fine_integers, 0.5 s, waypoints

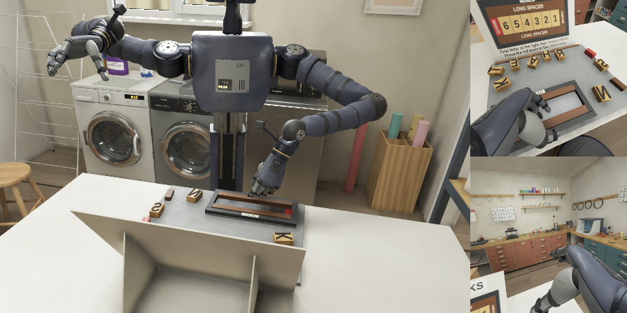R 442 -403 432, 74 21 -64, 51 -80 33, 96, tips 15 -12 123, 21 106 124, 4 106 125, -13 107 122, -28 104 102. L 425 50 71, -40 -39 -83, -91 28 31, 21, tips 15 -22 125, 15 -72 125, 6 -44 74, -10 -40 66, -21 -39 60. Base. Camera 1309 -81 627, -89 8 -45, 7 100 3
44188,-40345,43207,26098,9753,12924,9600,1493,-1204,12306,2111,10564,12424,394,10633,12532,-1255,10668,12163,-2815,10436,10223,42481,5049,7063,15953,-19886,749,2083,1536,-2212,12460,1541,-7219,12520,622,-4369,7426,-958,-3988,6592,-2141,-3926,5967,0,0,0

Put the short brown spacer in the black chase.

44188,-40439,43167,26095,9765,12928,9600,1492,-1200,12307,2112,10562,12425,393,10631,12533,-1256,10666,12164,-2816,10434,10224,41548,125,7269,14388,-23986,841,2124,1550,-2158,12457,1531,-7266,12518,613,-4354,7366,-958,-3988,6598,-2126,-3936,5969,17,0,3
